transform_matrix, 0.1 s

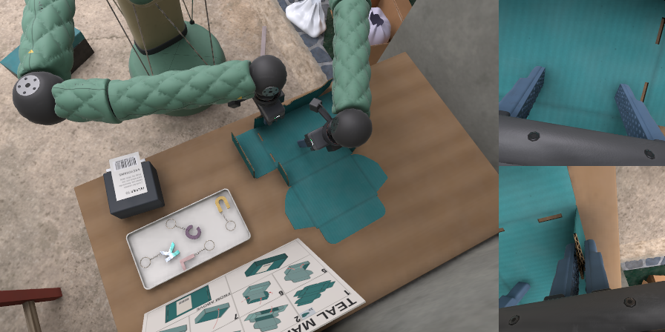R 815 -65 42, 1 7 -100, -99 15 0, 8. L 936 21 17, -36 5 -93, 15 99 0, 80. Base. Camera 1122 -373 849, -25 21 -94, 59 81 2
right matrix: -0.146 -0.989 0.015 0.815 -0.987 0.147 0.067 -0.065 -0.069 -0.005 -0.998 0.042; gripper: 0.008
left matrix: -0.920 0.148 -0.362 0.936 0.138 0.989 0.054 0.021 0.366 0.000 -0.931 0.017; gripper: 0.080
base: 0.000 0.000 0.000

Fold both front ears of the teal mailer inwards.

right matrix: -0.142 -0.990 0.009 0.816 -0.987 0.143 0.069 -0.065 -0.069 0.001 -0.998 0.042; gripper: 0.000
left matrix: -0.915 0.157 -0.371 0.933 0.144 0.988 0.062 0.022 0.376 0.004 -0.927 0.021; gripper: 0.045
